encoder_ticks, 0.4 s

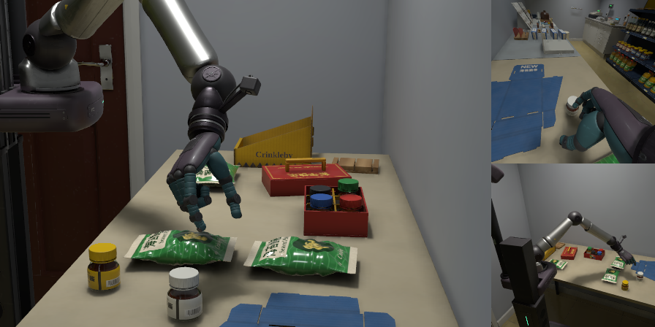R joints 41 60 -14 69 131 -32 -44, 449 -594 125, 36 -33 -87, -67 -74 -1, 41, tips 15 8 125, 15 85 126, 6 44 74, -10 40 66, -21 39 59. Torso joints 725. Base. Camera 472 -1602 458, 2 97 -24, 100 -2 0
2514,2734,1889,2834,3539,1685,1545,41,15,8,125,15,85,126,6,44,74,-10,40,66,-21,39,59,725,0,0,2048

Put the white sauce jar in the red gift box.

2631,2790,1924,2754,3521,1744,1462,41,15,8,125,15,86,126,6,44,74,-10,40,66,-22,39,59,725,0,0,2048
